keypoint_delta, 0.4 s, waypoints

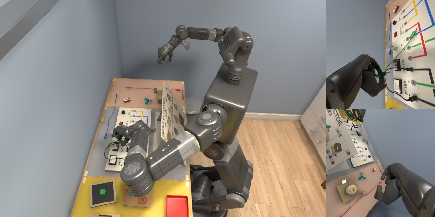R 36 809 1222, -7 99 15, -88 1 -48, 9, tips 18 29 107, 18 64 108, 7 43 74, -10 41 66, -21 39 60. L -199 977 722, -42 88 -20, 53 6 -85, 1, tips 18 -34 106, 19 -56 108, 6 -44 65, -10 -42 57, -22 -41 52. Base. Camera 1118, 2 70 71, 100 -4 0

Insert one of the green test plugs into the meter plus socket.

R500500500504500503496501499t500500500i500501499m500500500r500500500l500500500 L513566475484491494489492486t500496498i501504498m500500500r500499500l500500500 B500500500
